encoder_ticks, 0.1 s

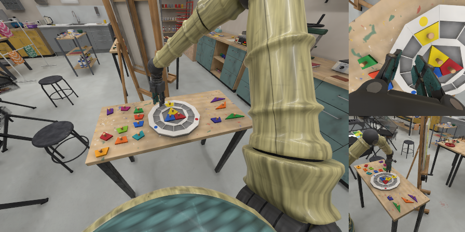R joints 139 17 23 101 -35 -50 82, 759 -162 885, -1 2 -100, -76 -64 -1, 36. Torso joints 494. Base. Head -21 43. Camera 128 -30 1348, 68 -26 -68, -36 -93 0
3634,2239,2309,3192,1648,1478,2983,36,494,0,0,2048,1809,2538

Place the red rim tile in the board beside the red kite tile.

3630,2204,2347,3206,1648,1486,2989,36,495,0,0,2048,1810,2538
